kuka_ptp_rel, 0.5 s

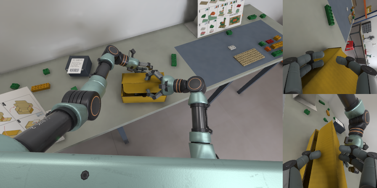R joints 3 -6 100 55 -80 -26, 502 -9 136, 30 85 -43, 76 6 65, 40, tips 0 -29 129, 12 28 131, -12 28 131. L joints 42 -7 39 51 -75 67, 636 -22 83, 10 -81 -57, -32 -57 76, 27, tips 0 23 130, 12 -21 131, -12 -22 131. Torso joints 702. Base. Head 2 60. Camera 119 2 707, 50 2 -87, 3 -100 0

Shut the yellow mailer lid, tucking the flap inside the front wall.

R: PTP_REL {A1 -5.00, A2 0.42, A3 -1.56, A4 5.33, A5 8.09, A6 -15.08}
R: GRIP(40.5)
L: PTP_REL {A1 -0.12, A2 -0.01, A3 0.23, A4 -0.03, A5 -0.07, A6 0.07}
L: GRIP(26.2)
